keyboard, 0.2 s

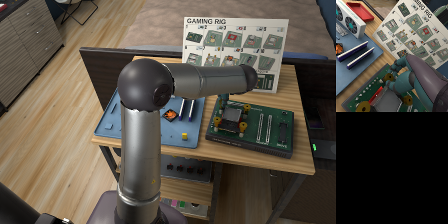R 150 661 652, -4 100 2, 1 -2 100, 16, tips 15 31 124, 23 62 125, 6 60 125, -10 43 56, -22 42 51. Base. Camera 774, -6 73 68, 100 8 0

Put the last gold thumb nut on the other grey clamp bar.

> s1 e18 x15
